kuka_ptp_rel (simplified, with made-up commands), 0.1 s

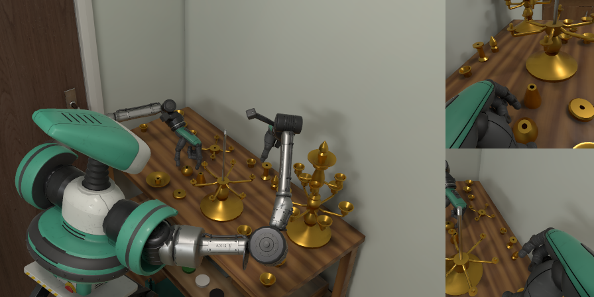R joints 115 67 -63 94 106 -88 15, 517 -271 309, -9 24 -97, 92 40 1, 38, tips 15 11 125, 15 83 125, 6 44 74, -10 40 66, -21 39 60. L joints 93 34 -80 66 125 -75 -32, 570 75 45, -45 -20 -87, -40 92 -1, 36, tips 15 -12 124, 15 -82 125, 6 -43 74, -10 -40 66, -22 -39 59. Torso joints 163. Base. Camera -660 -928 1336, 65 45 -61, 59 -81 4

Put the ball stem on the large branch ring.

R: GRIP(37.4)
L: PTP_REL {A1 -0.53, A2 -0.09, A3 0.05, A4 -0.20, A5 -0.20, A6 0.24, A7 -0.40}
L: GRIP(29.7)
L: SET_thumb({thumb_x 0.0, thumb_y -2.0, thumb_z 0.0})
L: SET_index({index_x 0.0, index_y 2.0, index_z 0.0})
